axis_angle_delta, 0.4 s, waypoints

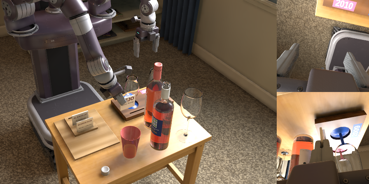R 482 53 598, 1 45 -89, -100 2 0, 4. L 280 302 658, 0 0 -100, 0 -100 0, 94. Base. Camera 1357 -473 1416, -66 46 -60, 54 84 5

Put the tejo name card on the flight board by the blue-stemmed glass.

right position: 1.7 4.9 -2.2; rotation: 0.62 -0.73 -0.28 0.6; gripper: 0.4
left position: 0.0 0.0 0.0
base: 0.0 0.0 0.0
